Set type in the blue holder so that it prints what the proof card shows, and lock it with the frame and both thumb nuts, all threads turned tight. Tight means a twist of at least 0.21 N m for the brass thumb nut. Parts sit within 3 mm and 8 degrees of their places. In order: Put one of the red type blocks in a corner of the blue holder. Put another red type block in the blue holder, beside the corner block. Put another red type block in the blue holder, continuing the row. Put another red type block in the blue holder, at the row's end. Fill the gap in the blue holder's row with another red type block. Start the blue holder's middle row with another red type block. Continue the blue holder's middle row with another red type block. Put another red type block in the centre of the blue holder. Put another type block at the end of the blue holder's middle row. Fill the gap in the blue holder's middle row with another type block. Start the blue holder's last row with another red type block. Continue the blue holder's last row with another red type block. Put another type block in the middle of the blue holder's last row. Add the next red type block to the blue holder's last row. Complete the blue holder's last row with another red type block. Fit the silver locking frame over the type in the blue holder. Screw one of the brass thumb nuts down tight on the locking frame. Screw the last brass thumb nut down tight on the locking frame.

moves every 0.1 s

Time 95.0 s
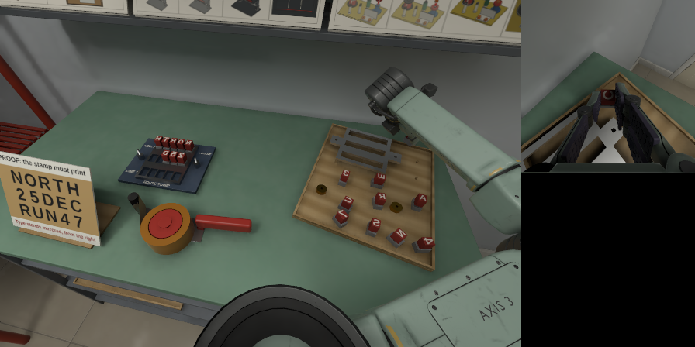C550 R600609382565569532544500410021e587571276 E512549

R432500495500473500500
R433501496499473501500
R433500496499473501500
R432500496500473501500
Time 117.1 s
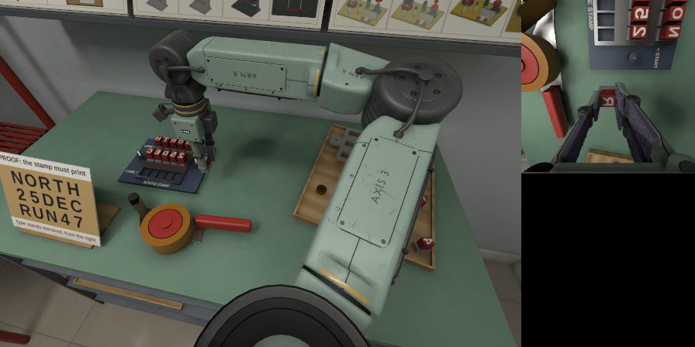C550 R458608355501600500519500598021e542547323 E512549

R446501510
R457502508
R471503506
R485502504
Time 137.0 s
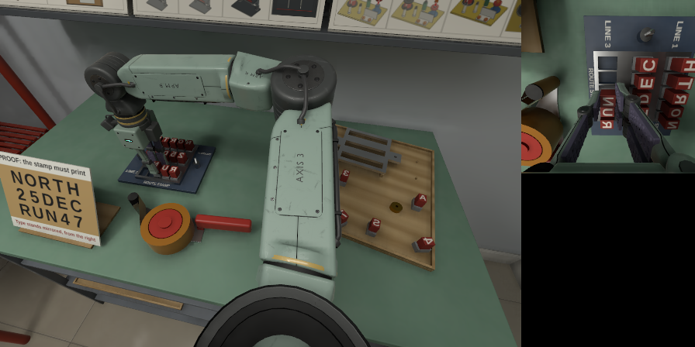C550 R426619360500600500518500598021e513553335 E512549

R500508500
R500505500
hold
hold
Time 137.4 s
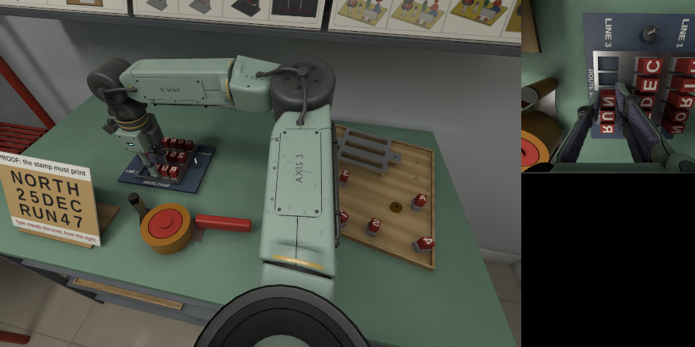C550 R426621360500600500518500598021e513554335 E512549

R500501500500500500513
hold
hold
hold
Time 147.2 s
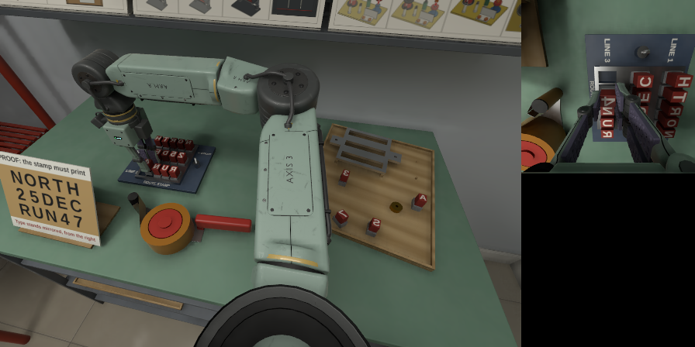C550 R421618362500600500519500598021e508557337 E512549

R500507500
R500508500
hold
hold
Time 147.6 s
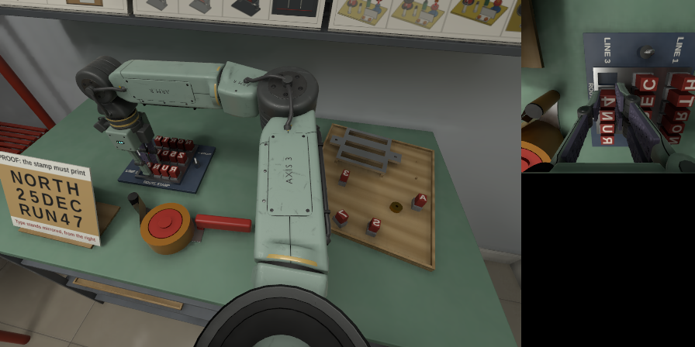C550 R421621361500600500519500598021e508558337 E512549

hold
R500500500500500500513
hold
hold
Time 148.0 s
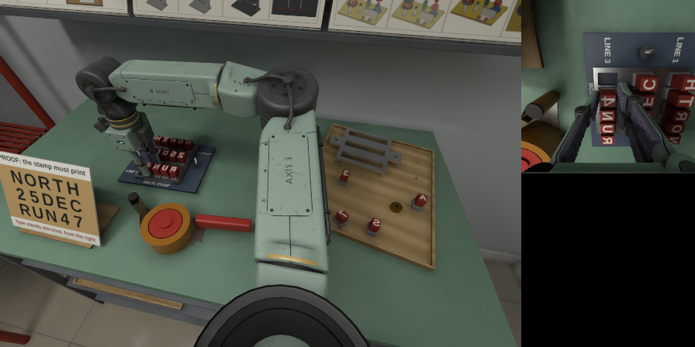C550 R421621361500600500519500598030e508558337 E512549

hold
R500498500
R500489500
R503478499500499500500
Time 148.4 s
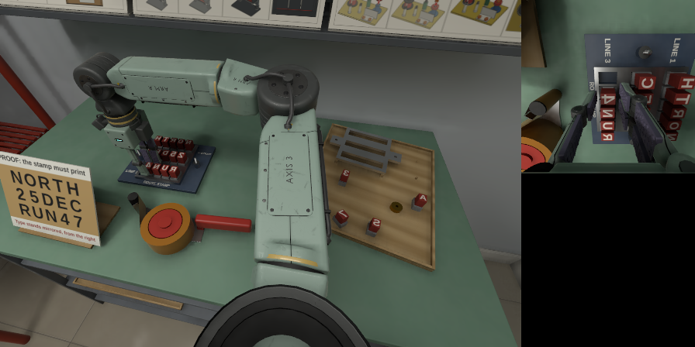C550 R421618361500600500519500598034e508557337 E512549

R518473495500497500500
R535475489500495500500
R552485485500493500500
R562493482500491500500
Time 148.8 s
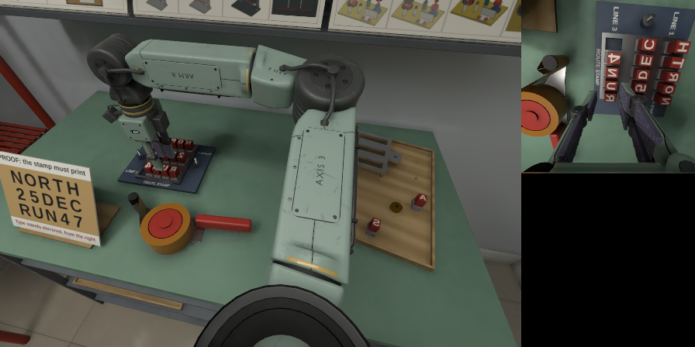C550 R434610357499600501512499599034e521552333 E512549

R566499480499491499500
R569500479499491499500e564505473
R569500480499491499500
R567500480499491500500
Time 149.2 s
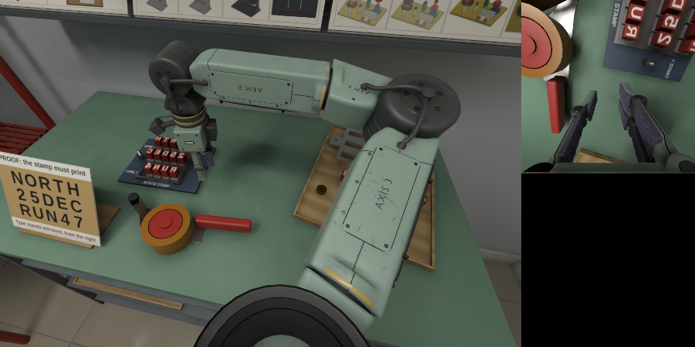C550 R465610348500600501497499600034e548553322 E512549

R567501480499490499500
R569501479499490499500
R567500480499491499500
R568500480499491499500
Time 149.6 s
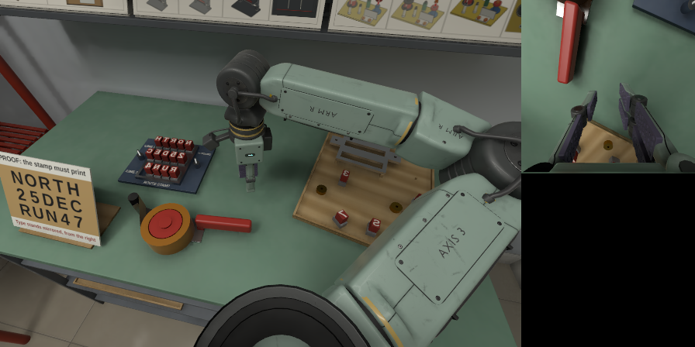C550 R494609339500600501483499599034e572558301 E512549

R568500480499490499500
R567501480499490500500e533511434
R568501480499491500500e525502430
R567500480499491499500e519503432
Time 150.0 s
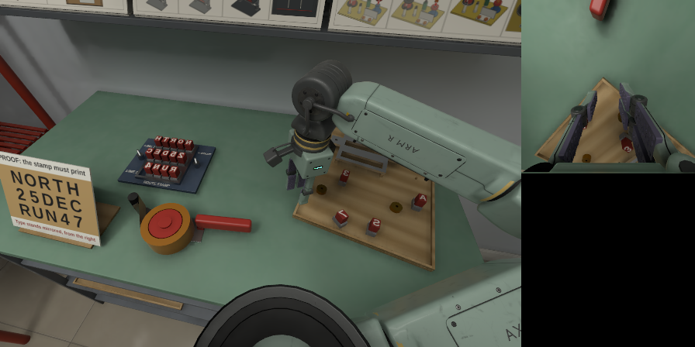C550 R522609331499600500470499595034e586562273 E512549

R561501481499491499500e511495436
R556503483500492499500e506498443
R542506487500494499500
R528509492500496499500
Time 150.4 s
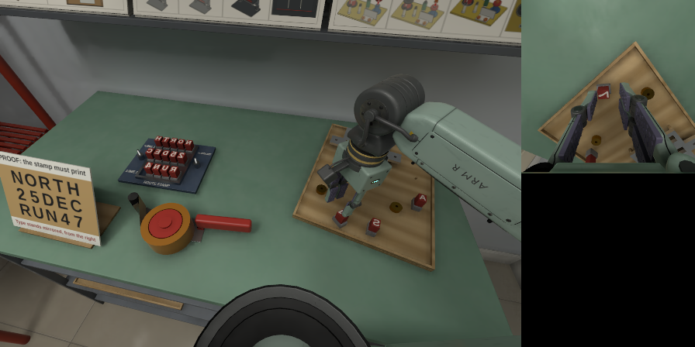C550 R543611325499600501460499592034e590563250 E512549

R515507497
hold
R500500500
hold
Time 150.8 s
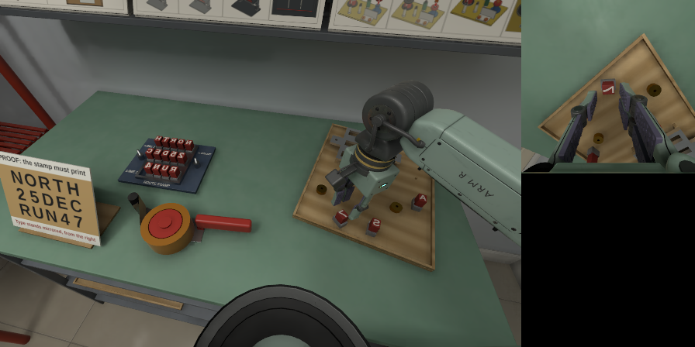C550 R545612324500600500459500591034e590565247 E512549

R500501500499499500500
R499509500499496500500
R499517501500493500500
R499520501500494500500
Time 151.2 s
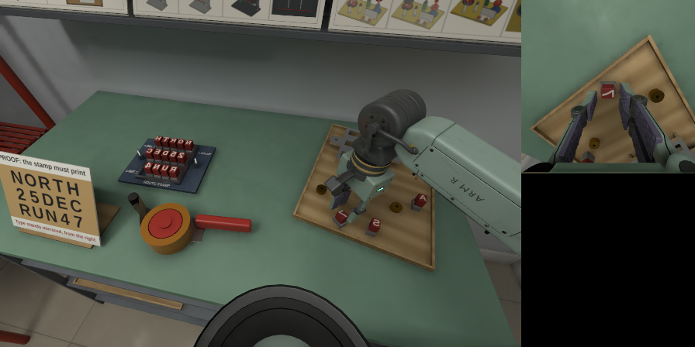C550 R545617324500600500453500588034e590567247 E512549

R500518500
R499514500
R500509500
R500505500
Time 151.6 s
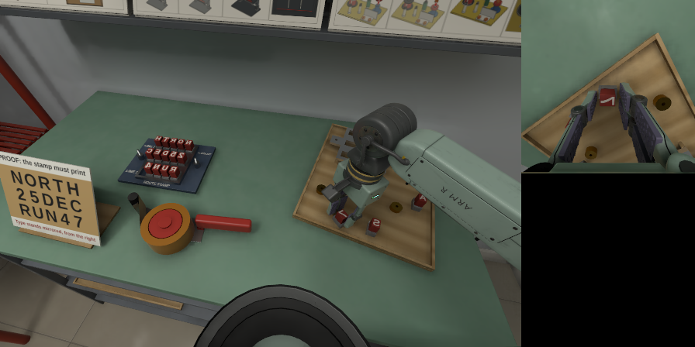C550 R545622324500600499452501588034e591570247 E512549

hold
hold
hold
R500499500500500500483
hold
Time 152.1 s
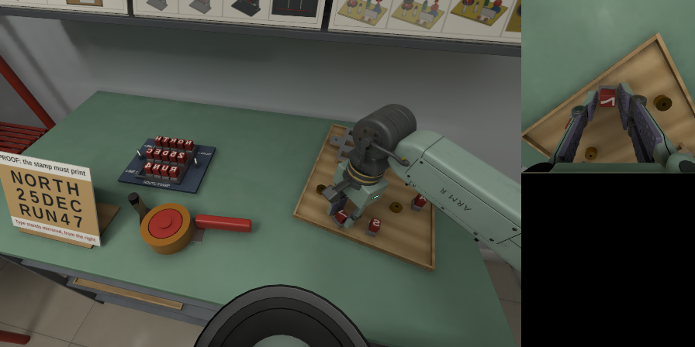C550 R545622324500600500452501588030e591570247 E512549

R500500500
hold
hold
hold
R500494500500500500494
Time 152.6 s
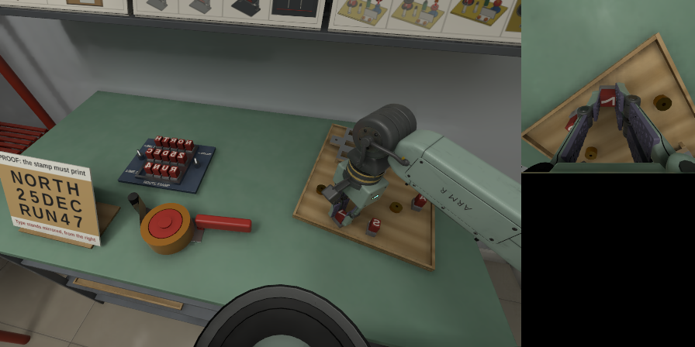C550 R545622324500600500452501588021e591570247 E512549

R500484500
R497471501
R491462503500501500500
R475466507500504500500
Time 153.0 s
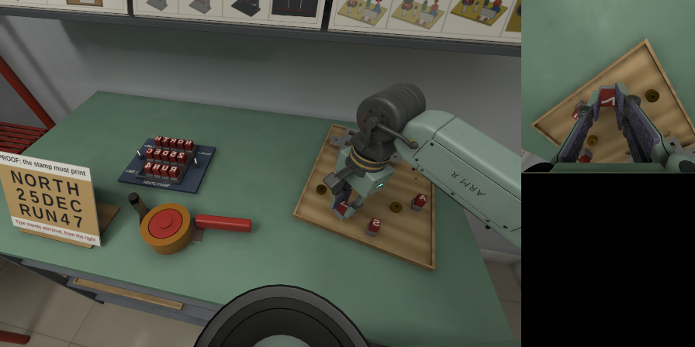C550 R543611325500600500453500588021e590564249 E512549

R454480514500507500500
R439494519500509500500
R434500520500510501500
R435501519500510501500
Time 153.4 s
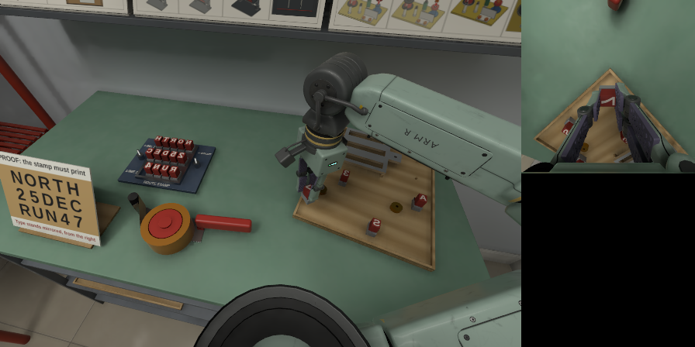C550 R524606331501600499462501593021e585554270 E512549

R435501519501510501500
R434501520501510501500
R434501520501510501500e463491560
R434501520500510501500e459502561
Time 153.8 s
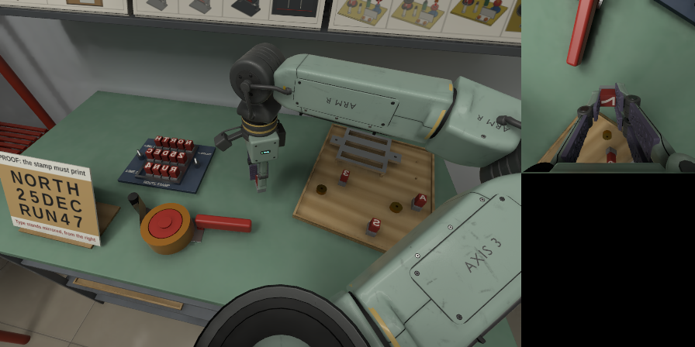C550 R493607340501600500477501597021e572547296 E512549

R434502521501510501500e454502557
R435502520501510501500
R434501520501510501500
R435501520501510501500e445510542
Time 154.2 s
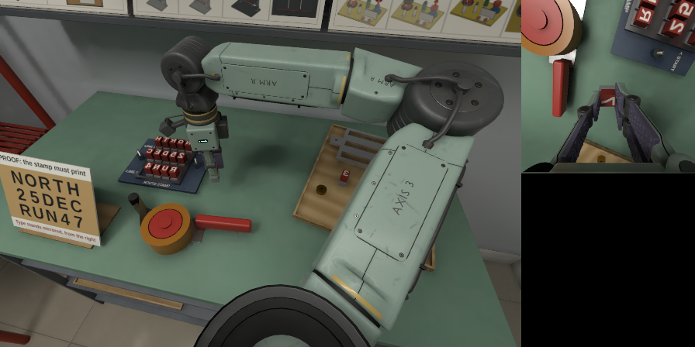C550 R465607348501600499492501600021e550546318 E512549

R436501520501510501500e443515538
R434502520501510501500
R435502520501510500500
R437502520501509500500
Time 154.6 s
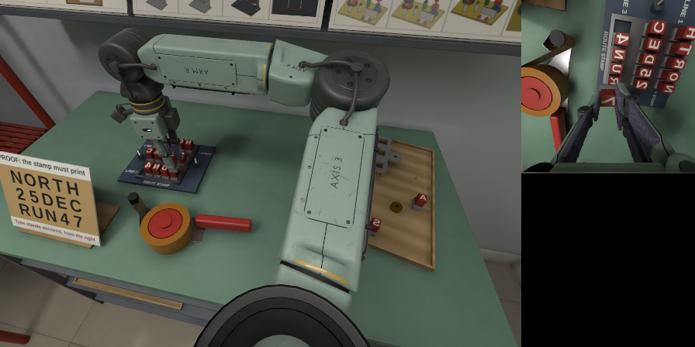C550 R438607356501600499506501600021e524549331 E512549

R442502519501509501500
R453503515501508501500
R465504511501506501500
R478503508
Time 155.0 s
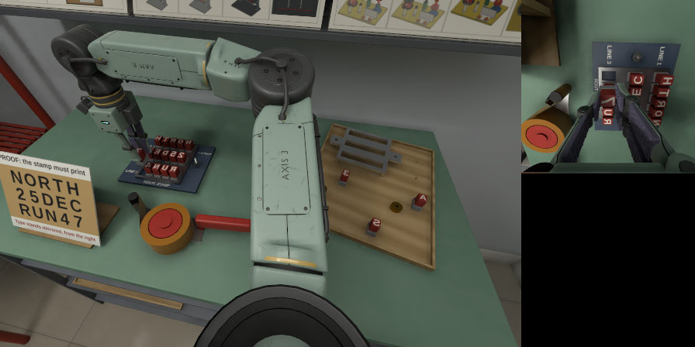C550 R417608362501600499517501598021e503551335 E512549

R491502505
hold
hold
hold
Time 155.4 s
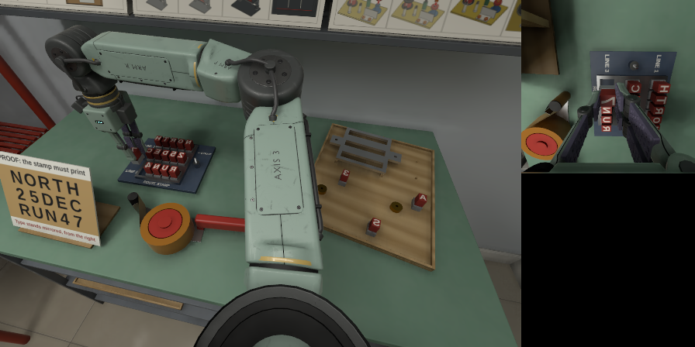C550 R415608363500600500518500598021e501551335 E512549

R501511500
R501521500
R501522500
R501515499
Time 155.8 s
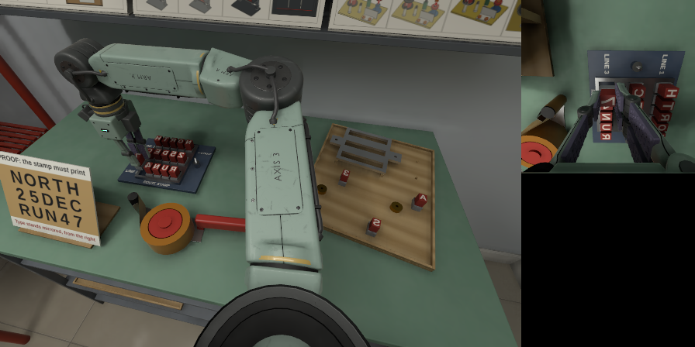C550 R415615363500600500518500598021e501554336 E512549

R500509499
R499506498
R499506498
R500507499
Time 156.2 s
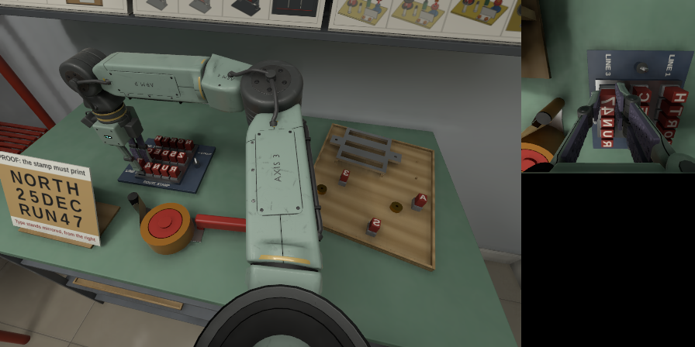C550 R415618362500600500518500598021e502555336 E512549

R500508500
R500508500
R500505500
hold
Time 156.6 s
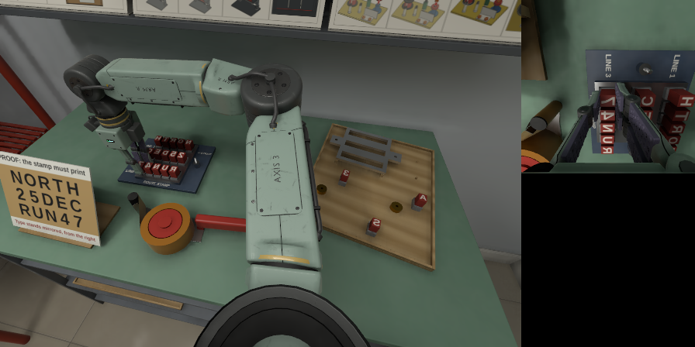C550 R415621362500600500518500598021e502557337 E512549

hold
R500502500500501500513
hold
hold
hold
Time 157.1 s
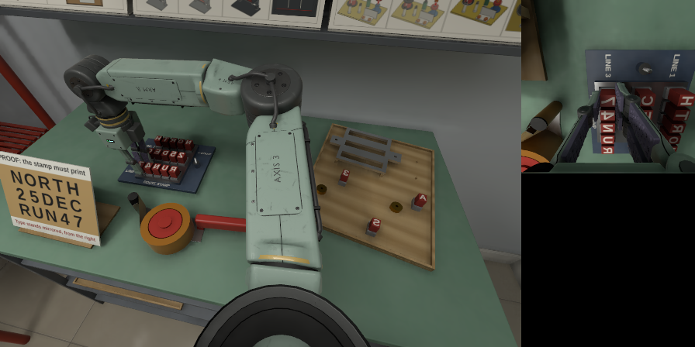C550 R415621362500600500519500598021e502557337 E512549

hold
hold
hold
hold
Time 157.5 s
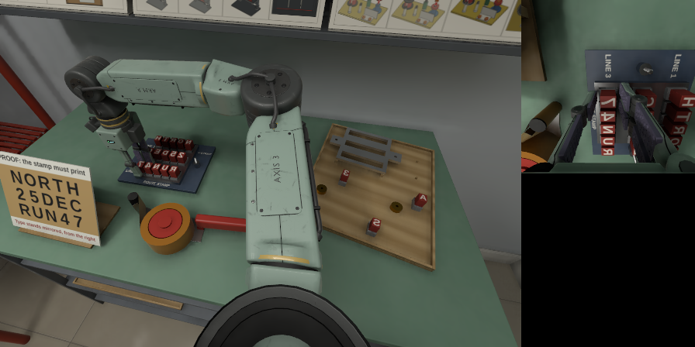C550 R415622362500600500519500598034e502557337 E512549

R500493500
R500483500
R509474501500500501500
R524470502501501503500
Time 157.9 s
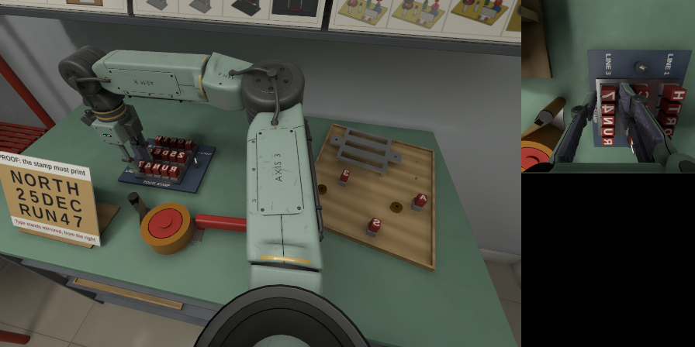C550 R416615362499600500519500598034e503554336 E512549

R542475503501501505500
R558486504501502507500
R566496504501503509500
R569500505501503509500
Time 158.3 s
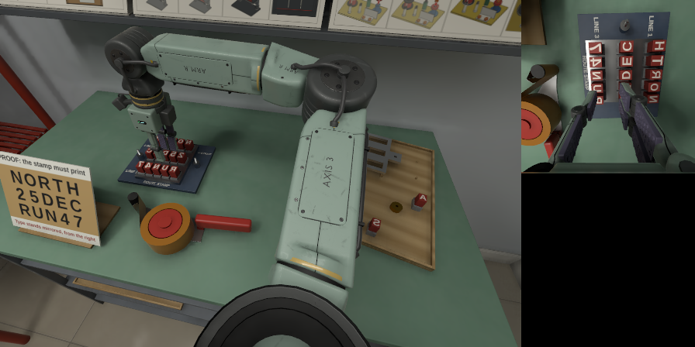C550 R435608364491600502521500598034e530552331 E512549

R568501504501502509500
R570501505502503509500
R570501504502503509500
R570501504502503508500
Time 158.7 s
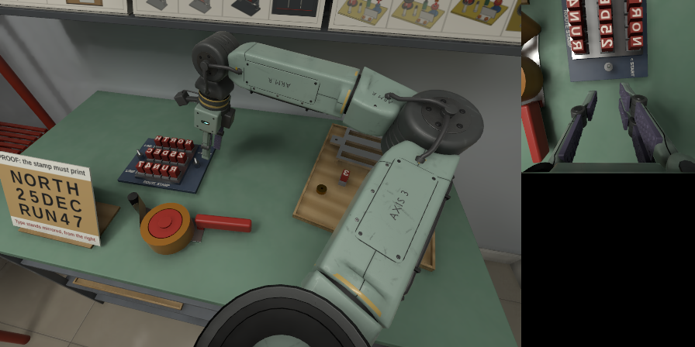C550 R467608366476597507526500597034e559558315 E512549

R569501504502502508500
R567500505502502508500
R568501505502503508500
R570501505502503509500
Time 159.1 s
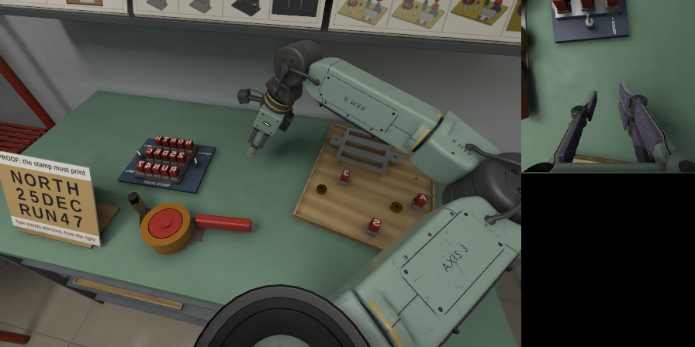C550 R497609368464593512529499596034e578568295 E512549

R568501504502503508500
R569502505502503508500
R568502504502503507500
R568504504502503506500
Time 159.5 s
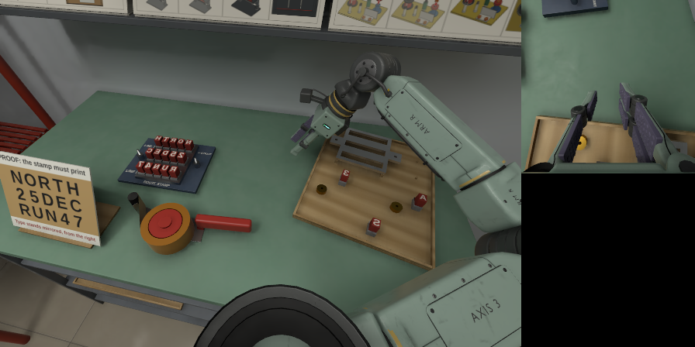C550 R526609370454587516533500594034e586578278 E512549

R567506504501502504500
R566508505501502502500
R567509505500503500500
R566510505500503499500
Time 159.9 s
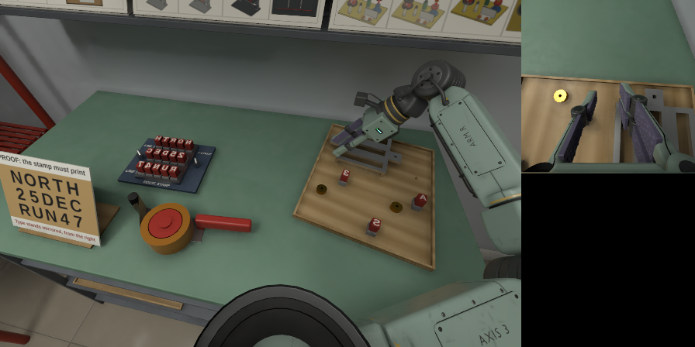C550 R555612371450584519537500593034e588583272 E512549

R565510505500503499500
R565511506500503499500
R562510506500503499500
R558509505500503499500
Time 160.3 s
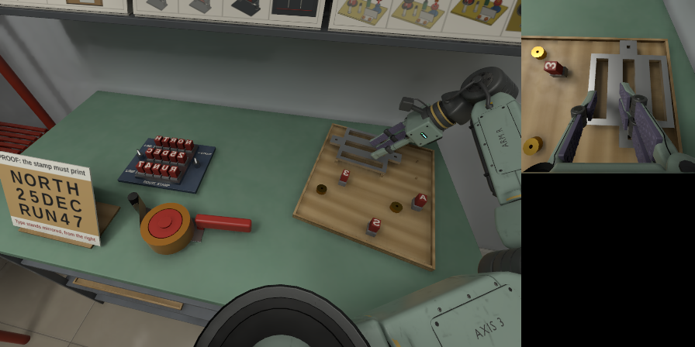C550 R583617373450584522541500591034e587582275 E512549

R547507504
R536505503500502498500
R523503503
R509501502
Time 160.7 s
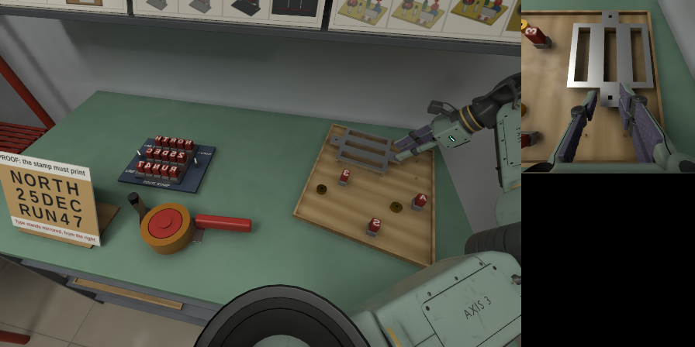C550 R599619374451584523543500590034e585580282 E512549

hold
R499500501
hold
R500501501500500500511
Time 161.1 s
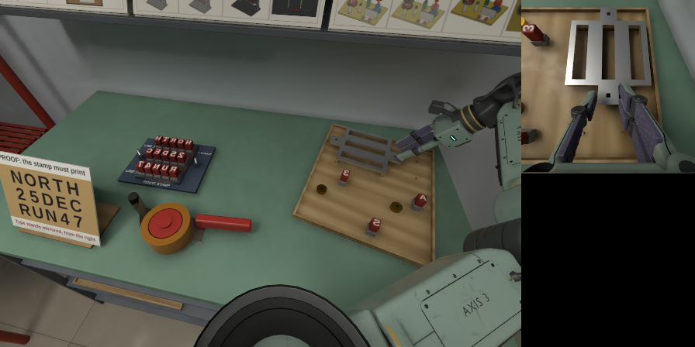C550 R599619374452585523543500590034e585580282 E512549

R500502501
R501503500499500498500
R502503500498500496500
R502503500496500493500
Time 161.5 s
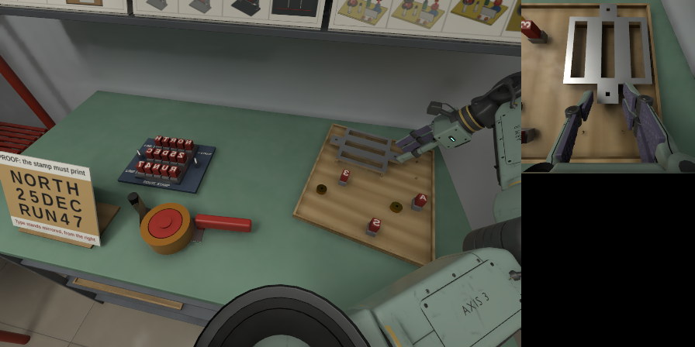C550 R600620374454586522543500590045e584580283 E512549

R500506500495500490500
R498508501495500488500
R498510501494500487500
R498509501493500486500
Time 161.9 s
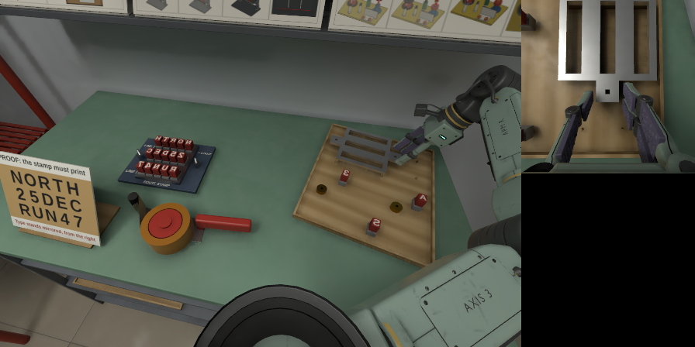C550 R599624375469594515543500590045e584577283 E512549

R498508501493500486500
R497507501493500484500
R497506501491500481500
R497505502492500483500
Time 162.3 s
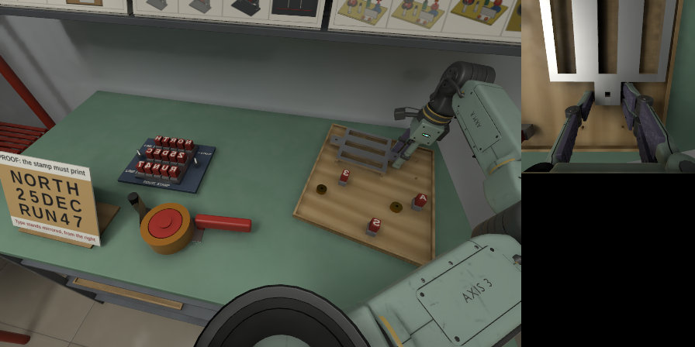C550 R598627375492600504543500590045e583572285 E512549

R497502502
R497501501499500498500
hold
hold
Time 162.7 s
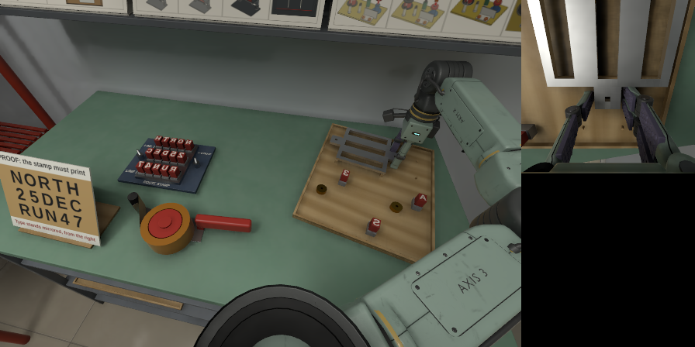C550 R597627376500600500543500590045e582571287 E512549

hold
R500500500500500500482
hold
hold
hold
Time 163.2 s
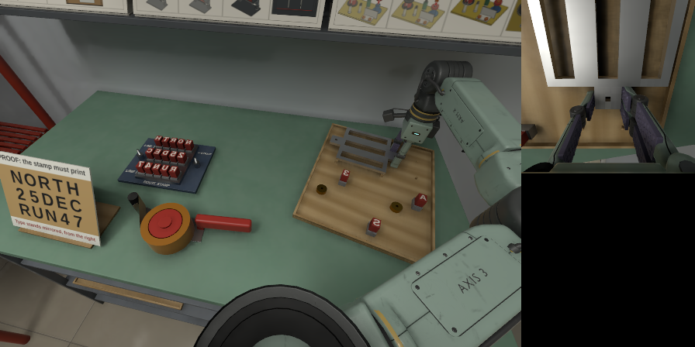C550 R597627376500600500543500590035e583571287 E512549

hold
hold
R500499500501500501500
R500498500502500504500
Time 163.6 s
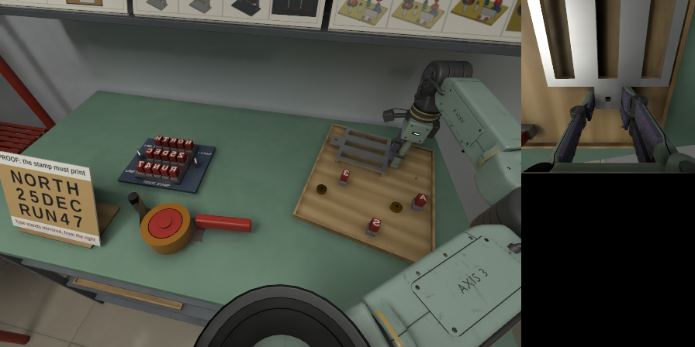C550 R597627376500600500543500590035e583571286 E512549

R501496500503500507500
R502494499504500509500
R502493499505500511500
R502492499506500513500
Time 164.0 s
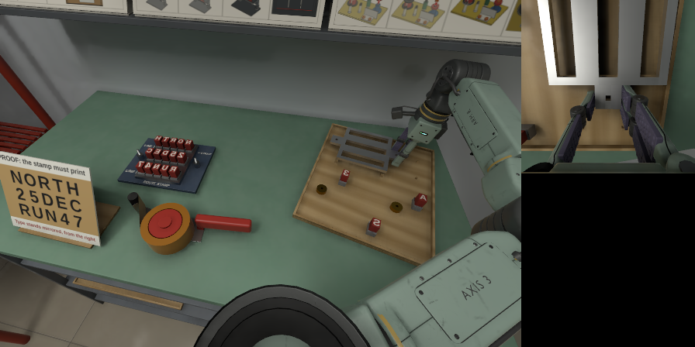C550 R598626375489599505543500590035e584573285 E512549

R501492499506500512500
R501494499505500510500
R501495499504500507500
R501497500502500504500
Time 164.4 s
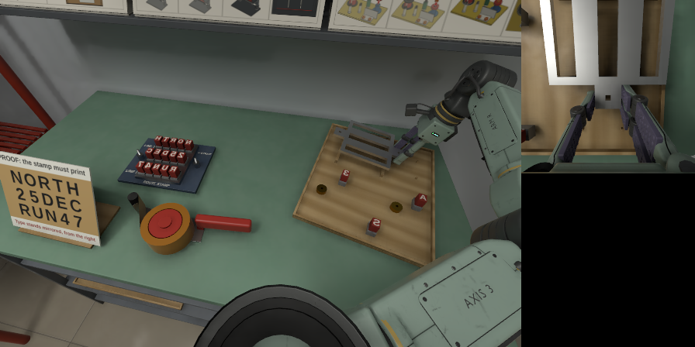C550 R598623375475596512543500591035e584575283 E512549

hold
hold
hold
R499497495502500505500
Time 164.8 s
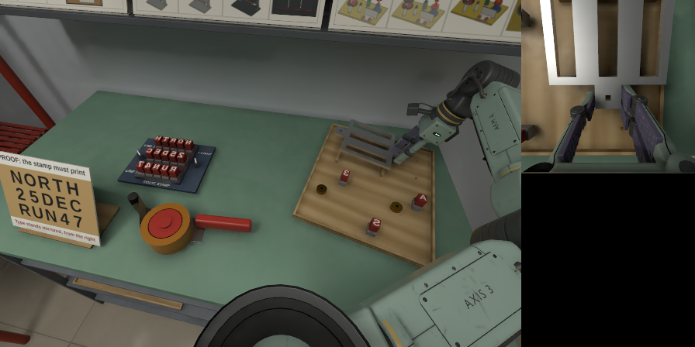C550 R598623375474596512543500590035e584575283 E512549

R497495488504500509500
R492493474505500509500
R484492464503499507500
R473490460501497504500
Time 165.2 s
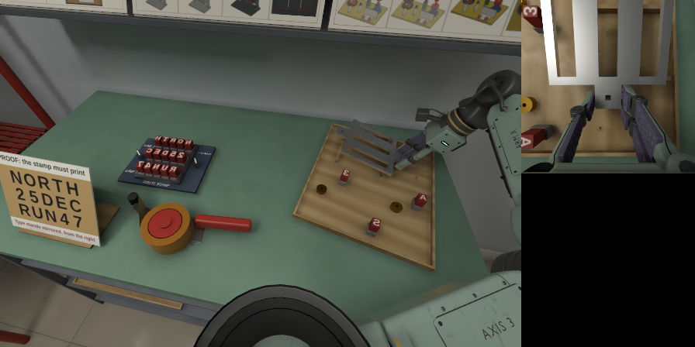C550 R595621366465592517542499591035e588579270 E512549

R461488464499496501500
R451486478498496498500
R445484493498497497500
R441484502497497496500
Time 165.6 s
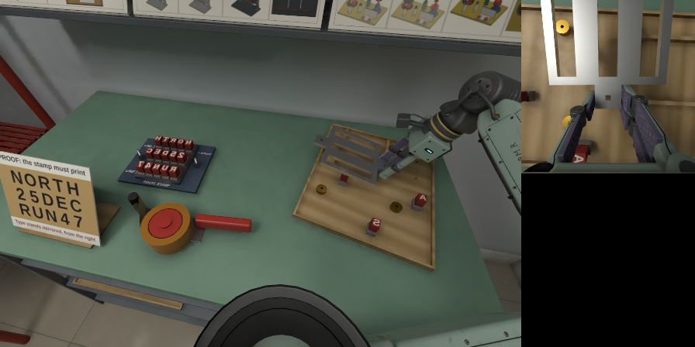C550 R576616356468594514538499592035e590577259 E512549

R442484505497497495500
R441485507498497496500
R442488507499497497500
R440491507499497498500
